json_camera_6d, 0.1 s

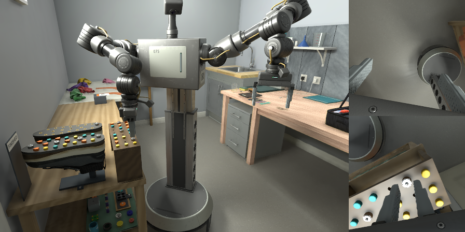R -179 71 905, 1 94 34, 11 34 -93, 24. L 376 -49 825, 1 94 34, -95 -10 31, 110. Base. Camera 569, -1 -94 -34
{"right": {"position": [-0.179, 0.071, 0.905], "rotation": [0.994, -0.051, 0.099, 0.110, 0.337, -0.935], "gripper": 0.024}, "left": {"position": [0.376, -0.049, 0.825], "rotation": [-0.326, 0.329, -0.887, -0.945, -0.101, 0.310], "gripper": 0.110}, "base": [0.000, 0.000, 0.000]}

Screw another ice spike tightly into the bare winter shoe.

{"right": {"position": [-0.179, 0.076, 0.907], "rotation": [0.994, -0.050, 0.097, 0.108, 0.336, -0.935], "gripper": 0.024}, "left": {"position": [0.376, -0.049, 0.825], "rotation": [-0.326, 0.329, -0.887, -0.945, -0.101, 0.310], "gripper": 0.110}, "base": [0.000, 0.000, 0.000]}
